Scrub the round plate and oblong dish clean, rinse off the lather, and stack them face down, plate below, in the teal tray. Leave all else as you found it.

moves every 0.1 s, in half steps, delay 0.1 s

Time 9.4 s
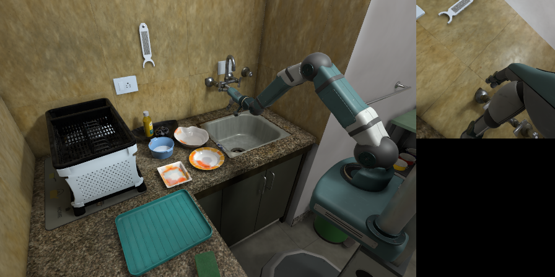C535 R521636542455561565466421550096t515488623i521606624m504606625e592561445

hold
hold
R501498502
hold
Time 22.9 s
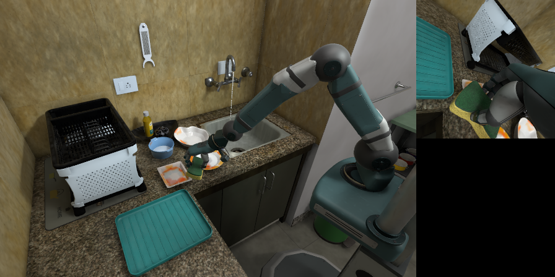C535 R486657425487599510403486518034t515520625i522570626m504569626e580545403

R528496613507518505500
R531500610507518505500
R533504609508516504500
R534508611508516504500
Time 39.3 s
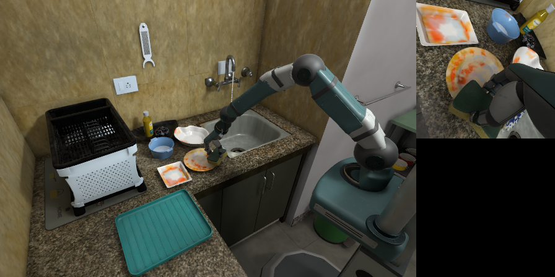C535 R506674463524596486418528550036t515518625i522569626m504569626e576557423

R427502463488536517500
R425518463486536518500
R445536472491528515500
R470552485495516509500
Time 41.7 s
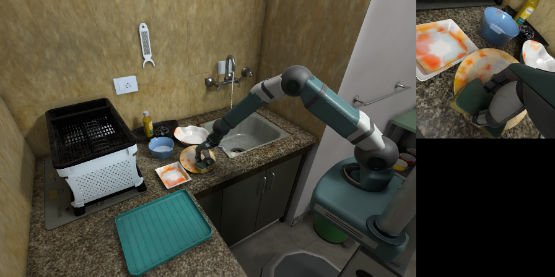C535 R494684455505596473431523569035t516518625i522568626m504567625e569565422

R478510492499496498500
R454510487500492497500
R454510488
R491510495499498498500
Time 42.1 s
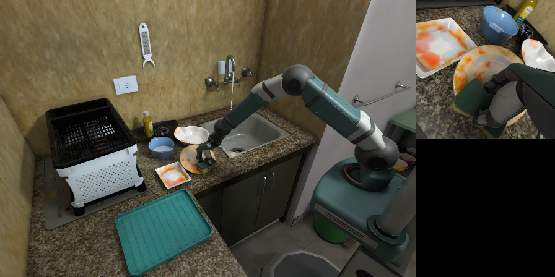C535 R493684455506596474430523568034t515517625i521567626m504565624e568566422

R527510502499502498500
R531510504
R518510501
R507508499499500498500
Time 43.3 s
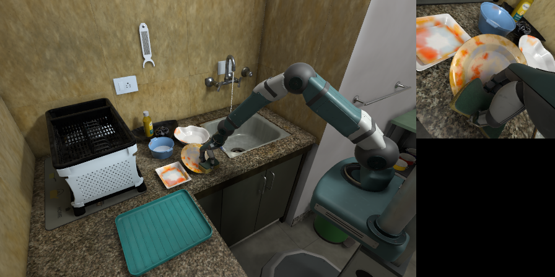C535 R496684455505596473431522569034t514517625i521567626m504566625e569564423

R491510495499498498500
R532510502499502498500
R556510507499506498500
R557510508499506498500
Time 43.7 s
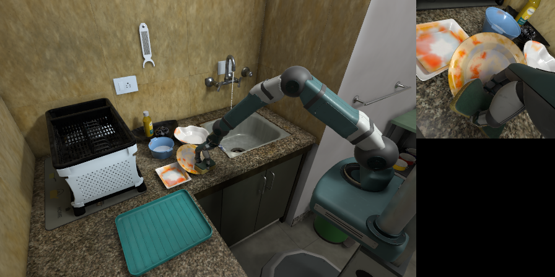C535 R493684454505596474430523568035t514517625i522568626m504567625e568565422

R521510501
R478510492499496496500
R453510486499492496500
R453510486499492498500
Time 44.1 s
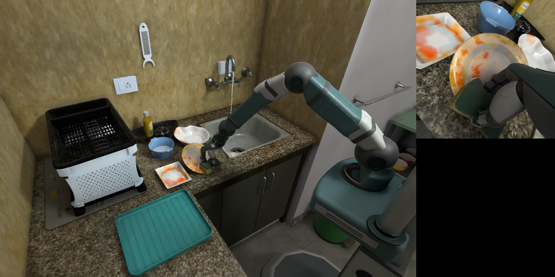C535 R497684455505596473432523569034t514517625i521568626m504566625e570564423

R491510495500498500500
R532510502499502498500
R556510507499506498500
R557510508499506498500
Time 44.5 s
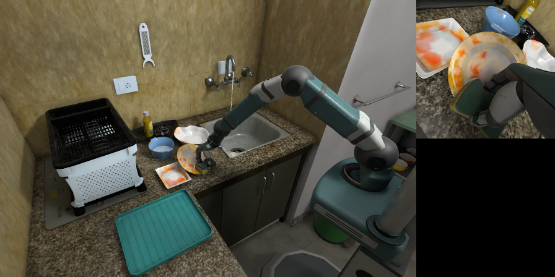C535 R494684454506596474430523568035t514517625i522568626m504567625e568565422

R520510502499502498500
R478510492498496497500
R453510486499492496500
R453510486500492497500
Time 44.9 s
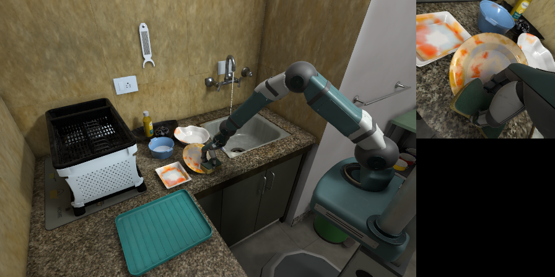C535 R498685455505596473432523569034t514517625i521567626m504566624e570563423

R491510495499498498500
R532510502500504500500
R556510507499506498500
R557510508499506498500
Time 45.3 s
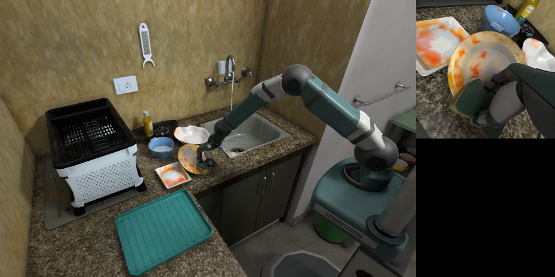C535 R495684454505596474431522569035t514517625i522568626m504566625e569564422

R518510501499502498500
R478510492498496497500
R453510486499492496500
R453510486500492497500
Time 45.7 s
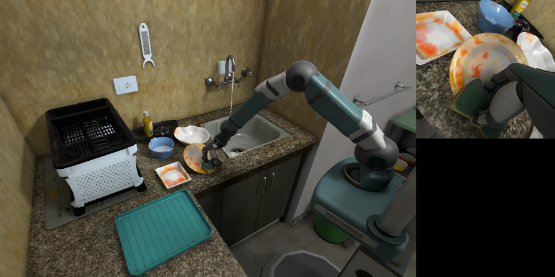C535 R499685455505596473432523570034t514517625i521567626m504565624e570562423

R491510495499498498500
R532510502499504498500
R555510508499506498500
R557510508499506498500
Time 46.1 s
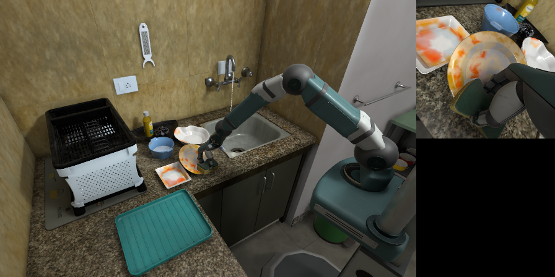C535 R496684454506596473431523569035t514517625i522568626m504566625e569563422

R521510501499500498500
R478510492499496498500
R453510486499492498500
R455510485499492498500
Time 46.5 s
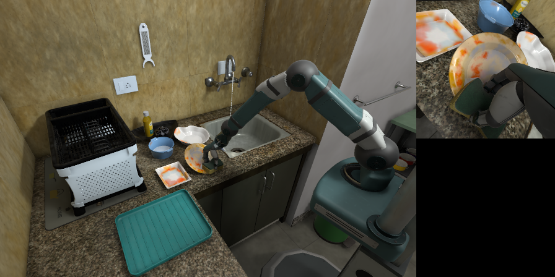C535 R500685455505596473432523570034t514517625i521567626m504566624e571562423

R491510495499498498500
R527502502499502498500
R532462502
R518426501
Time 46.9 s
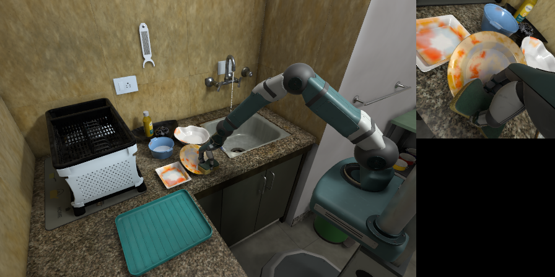C535 R497684454506596474431523569035t515517625i522568626m504567625e570563422

R506436501
R502474499499500498500
hold
hold
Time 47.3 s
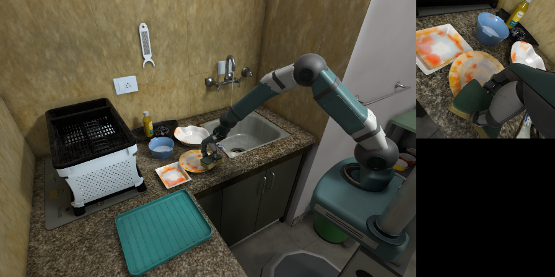C535 R500674454506596473431524569036t515517625i522569626m504569626e575556420

hold
R479498512508488504500
R456498522517478509500
R445498528521472511500
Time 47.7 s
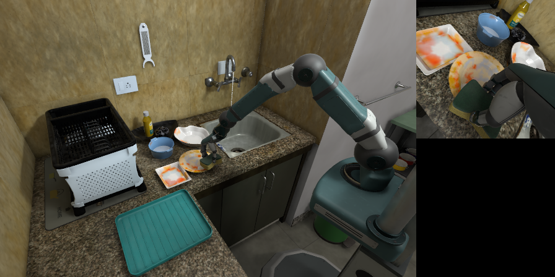C535 R498673455506597475429522567036t515518625i522569626m504569626e574556420

R447498526523472510500
R449496525523474510500
R450500524522476508500
R464518516515484506500
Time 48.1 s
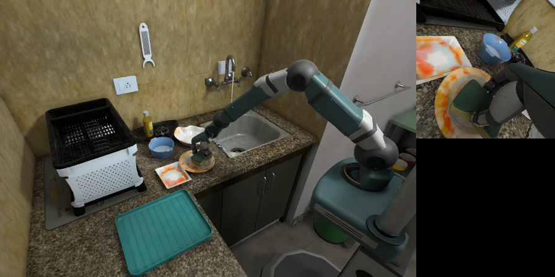C535 R487673461503600492416507554036t515518625i522569626m504569626e571561421

R481536508508492504500
R494544502504496502500
R501542502
R514530504501502502500
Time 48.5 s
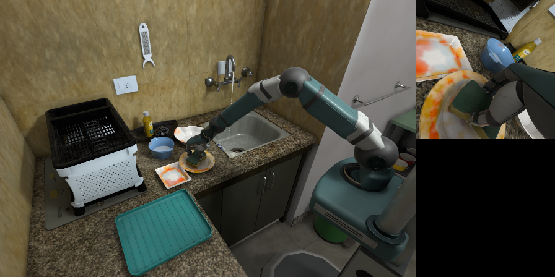C535 R482679464501600500412501547036t515518625i522569626m504569626e567568423

R528520506
R539512507500506500500
R544508511
R547504511499506498500
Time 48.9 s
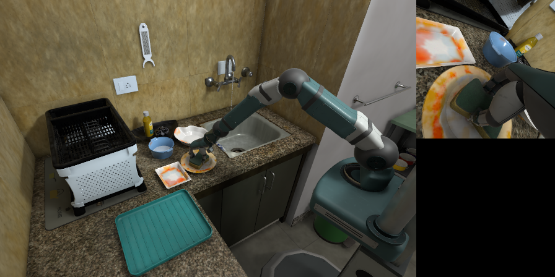C535 R486683465500600500412500548036t515518625i522570626m504569626e567568424

R547502511499506498500
R547504511500506500500
R546500513500506500500
R532478508
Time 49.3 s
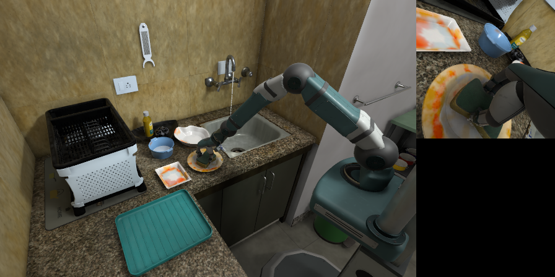C535 R495683467500600500414500552036t515519625i522570626m504569626e571564425

R517454505
R507438502
R504438502
R501460502
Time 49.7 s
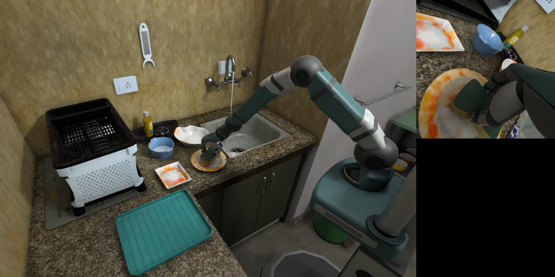C535 R499675468500600500415500553036t515518625i522570626m504569626e576557424

hold
hold
hold
R466506514510500520500
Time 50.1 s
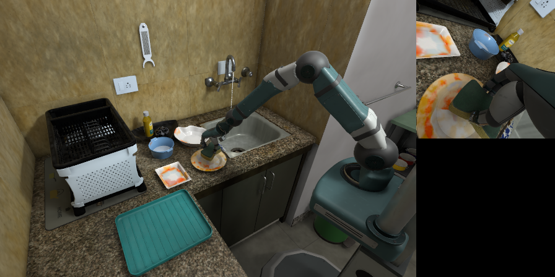C535 R499670468500600500415500553036t515518625i522570626m504569626e578555423

R433518528521500537500
R434538526520498535500
R455552517514498524500
R476556509508500514500
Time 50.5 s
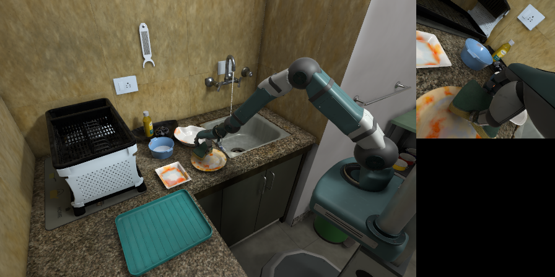C535 R489674473482598511417479552036t515518625i522570626m504569626e573561425

R492556499
R488538479501496502500
R484522467500494500500
R496516488499498498500
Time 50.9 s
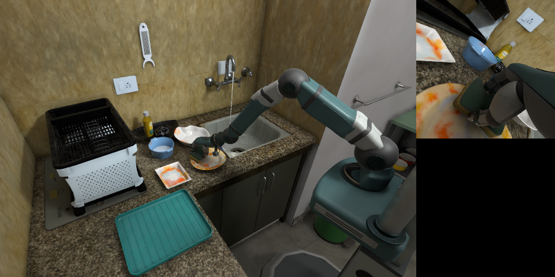C535 R485683473476596514418472550035t513520625i522570626m504570626e568570427

R516514523499506498500
R528514545499508498500
R527512545499508498500
R509512511499502498500
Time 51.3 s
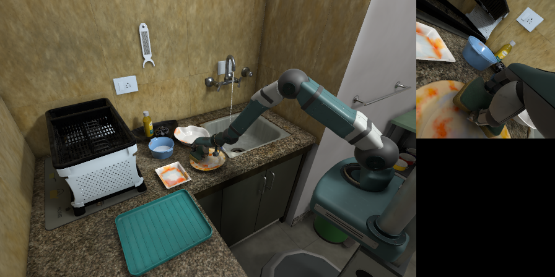C535 R486683475476596514419472551035t516520625i522571626m504570626e568570428

R489512476499496498500
R475514456499490498500
R475512456
R494512487
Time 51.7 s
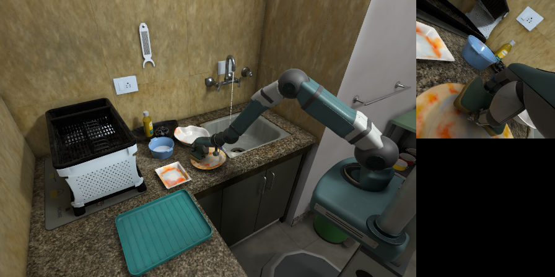C535 R485683473476596514418472550034t513521625i522571626m504570626e568570427

R516512523500504500500
R528512545500508500500
R527512545499508498500
R509512511499502498500
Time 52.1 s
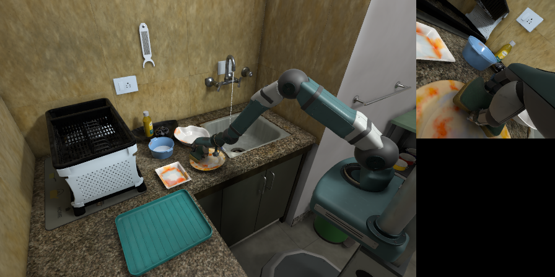C535 R486683475475596515419471551034t516520625i522571626m504569626e568570428

R489512476499496498500
R477512455499490498500
R477512455500490497500
R494512487499498498500
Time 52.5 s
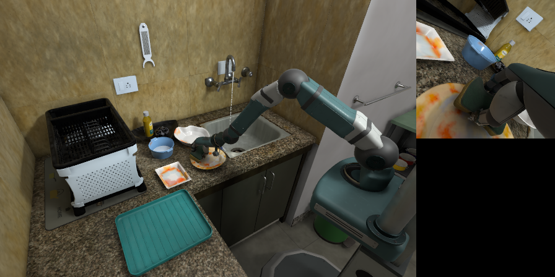C535 R485683473475596514418472550034t513521625i521571626m504570626e568570427

R516512523499506498500
R528512545499508498500
R527512545499508498500
R510512513499502498500
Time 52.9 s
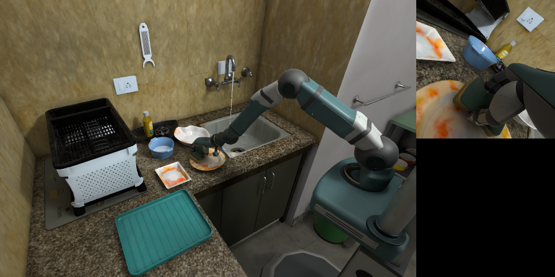C535 R486683475476596514419472551034t516521625i522571626m504569626e568570428

R489512476499496498500
R475512456500490500500
R474512451500490500500
R484512467499494498500
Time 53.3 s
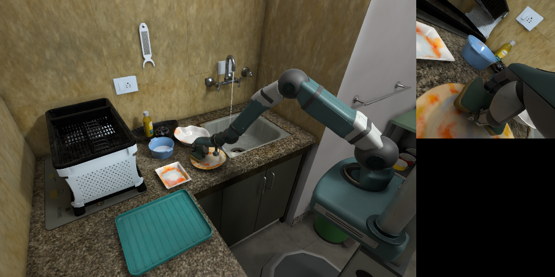C535 R485683473475596514418472550034t513521625i521570626m504570626e568570427

R493512485
hold
hold
hold
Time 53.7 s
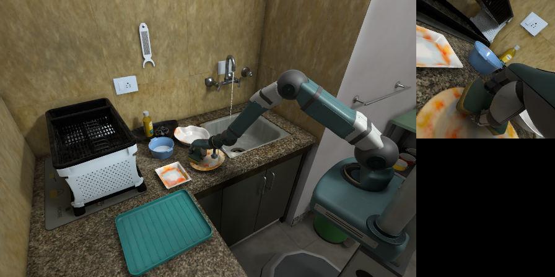C535 R483683469475596513417472548034t512521624i521570626m504570626e567570426

hold
R512512516499504498500
R524512537499508498500
R531512549499510498500
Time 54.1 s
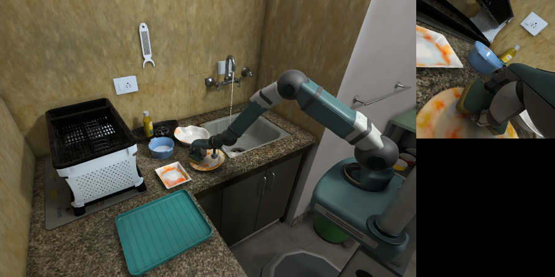C535 R483683470475596513417472549034t513521625i522570626m504570626e567570426

R531512549499508498500
R520512532500506497500
R511512517
hold
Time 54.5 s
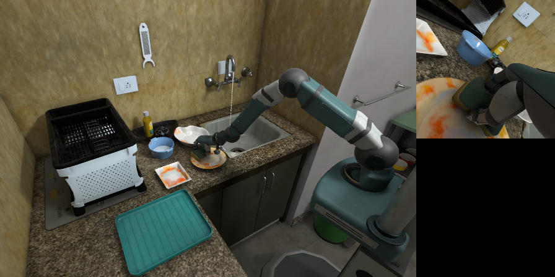C535 R488683478476596515420472554034t517520625i522570626m504569626e569570430

hold
R504512502
R503512500500500500500
R499512496
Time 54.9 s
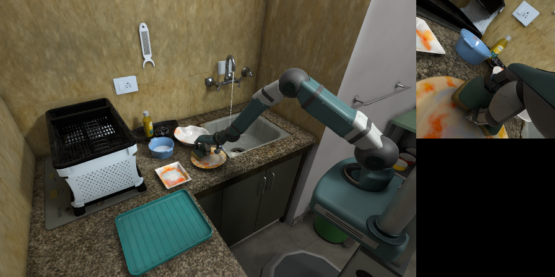C535 R488683479477596515420472554034t517521625i522571626m504569626e569570430

R490512477499496498500
R479512461499492498500
R472512448500490497500
R478512459500492497500
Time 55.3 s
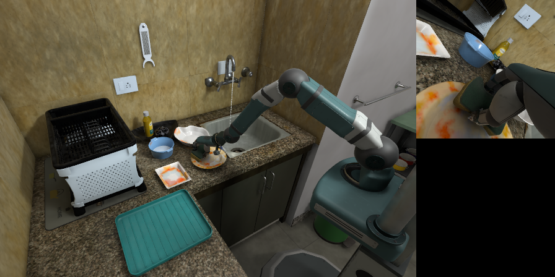C535 R486683475476596514419472552034t513521625i521570626m504570626e568570428

R498512494499500498500
R520512528499506498500
R529512546499510498500
R525512539
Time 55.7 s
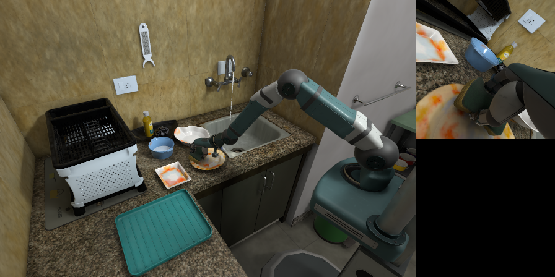C535 R485683473476596514418472550034t515521625i522570626m504570626e568570427

R504512505499500498500
R485512471499494498500
R476512453499490498500
R481512459
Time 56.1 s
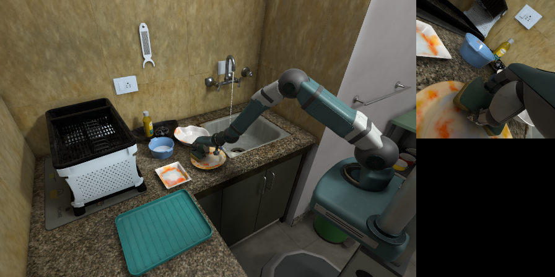C535 R486683475476596514419472552034t514521625i521570626m504570626e568570428

R498512494499500498500
R518512529500506500500
R529512546500508500500
R525512539499508498500
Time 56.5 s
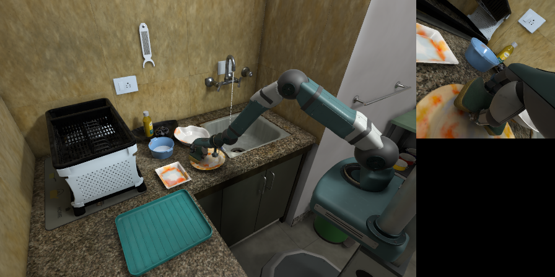C535 R485683473475596514419472551034t515521625i522570626m504570626e568570427

R507512505499500498500
R485512471500494497500
R476512453500490497500
R479512460499492498500
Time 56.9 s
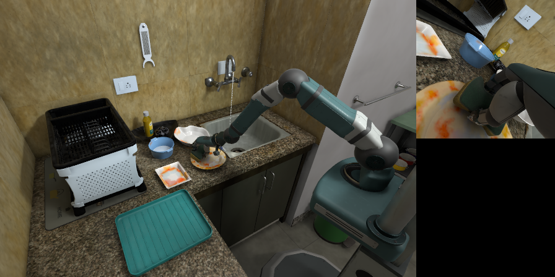C535 R486683475475596514419472551034t514521625i521570626m504570626e568570428

R499512496499500498500
R518512529499506498500
R529512546499510498500
R525512539
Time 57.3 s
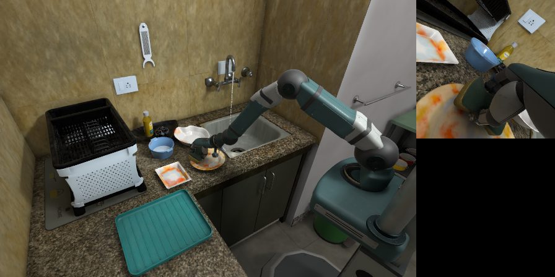C535 R485683473476596514418472550034t515521625i522570626m504570626e568570427

R505512503499500498500
R485512471499494498500
R476512453499490498500
R479512461
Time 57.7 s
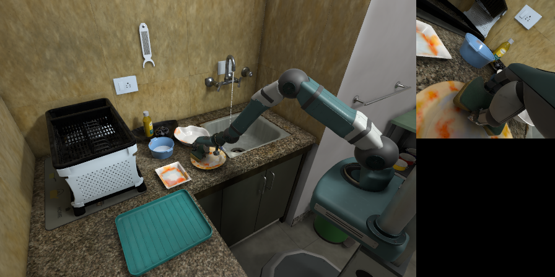C535 R486683475476596514419472552034t514521625i521570626m504570626e568570428

R499512496499500498500
R518512529499506498500
R529512546499508498500
R525512539499508498500
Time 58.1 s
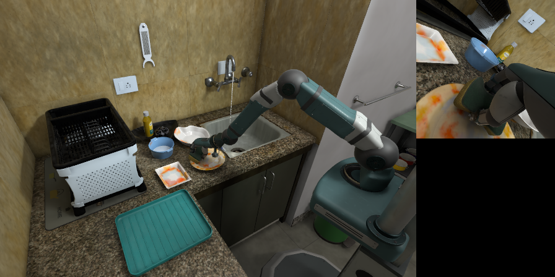C535 R485683473476596514419472551034t515521625i522570626m504570626e568570427

R507512505499500498500
R489498476500494497500
R490458477
R495430491500498500500
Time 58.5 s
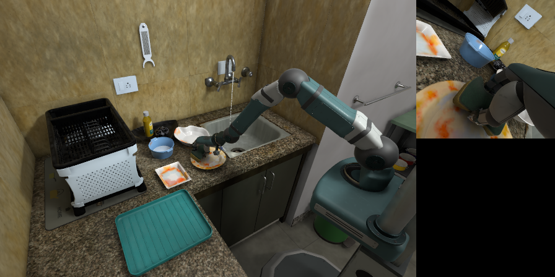C535 R486683475476596514419472552034t515520625i521570626m504569626e568570428

R502446499
R502480499
hold
hold
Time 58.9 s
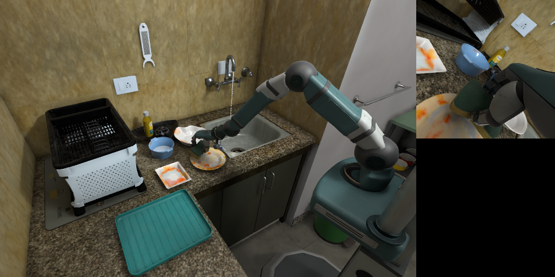C535 R486673474476596514419472551036t515519625i522570626m504569626e572563425

hold
R532500485485500474500
R564504468469500448500
R582500458463498437500
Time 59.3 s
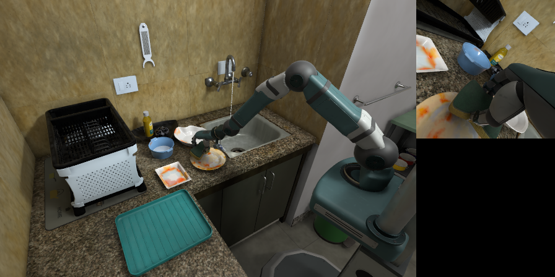C535 R488674473483598510417480552036t515519625i522570626m504569626e573562425

R579506461465498439500
R560524470472500451500
R538542480481500469500
R520554490490500485500
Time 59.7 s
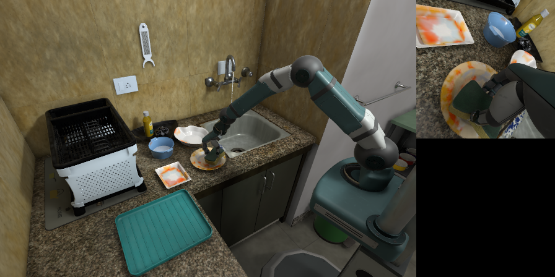C535 R505676464523596487418526551036t515519625i522570626m504569626e574559424

R508554501
R516536523499506498500
R525520539499508498500
R511518511500502500500
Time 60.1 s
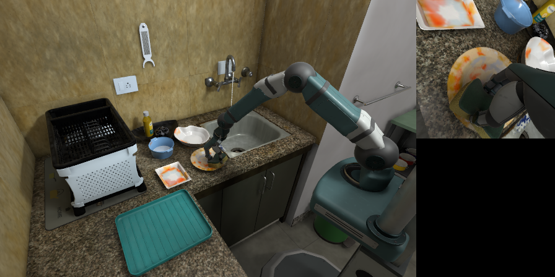C535 R508684464529594482421534550036t515516625i522567626m504568625e572564427

R486516470500492500500
R472516445500488500500
R471516447500488500500
R493514485500498500500
